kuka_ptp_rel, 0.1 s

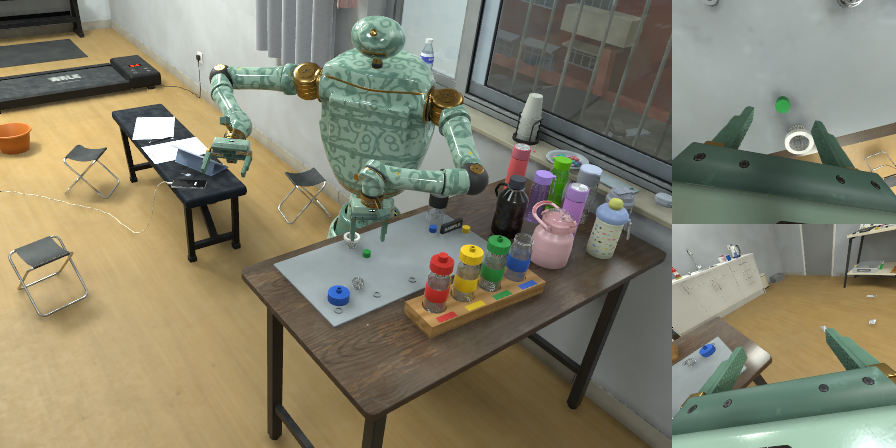R joints 71 83 -76 129 12 -36 -88, 558 -311 976, 92 25 -30, 26 -97 -1, 110. L joints 79 34 -77 105 110 -115 132, 485 135 828, 0 -1 -100, 44 -90 1, 81. Torso joints 245. Base. Camera 1961 555 1840, -79 -28 -54, -37 93 6

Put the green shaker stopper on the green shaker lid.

L: PTP_REL {A1 -1.17, A2 -0.03, A3 0.03, A4 -0.63, A5 -1.59, A6 0.92, A7 -1.12}
L: GRIP(51.6)
